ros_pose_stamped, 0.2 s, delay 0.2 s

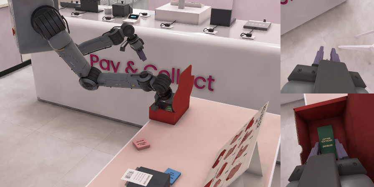R 542 -389 23, 39 32 -87, 63 -78 0, 51. L 625 104 121, 47 -1 -88, -1 -100 0, 26. Base. Camera -187 -1657 795, 37 82 -43, 91 -41 1
right_pose: {position: {x: 0.5418, y: -0.3885, z: 0.0227}, orientation: {x: -0.911, y: -0.322, z: -0.243, w: 0.088}}
right_gripper: {position: 0.0505}
left_pose: {position: {x: 0.6254, y: 0.1042, z: 0.1213}, orientation: {x: 0.970, y: -0.006, z: 0.243, w: 0.001}}
left_gripper: {position: 0.0260}
base: {forward: 0.0000, left: 0.0000, turn_left: 0.000}

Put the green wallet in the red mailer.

right_pose: {position: {x: 0.5419, y: -0.3885, z: 0.0223}, orientation: {x: -0.911, y: -0.321, z: -0.243, w: 0.087}}
right_gripper: {position: 0.0655}
left_pose: {position: {x: 0.6254, y: 0.1041, z: 0.1213}, orientation: {x: 0.970, y: -0.006, z: 0.243, w: 0.001}}
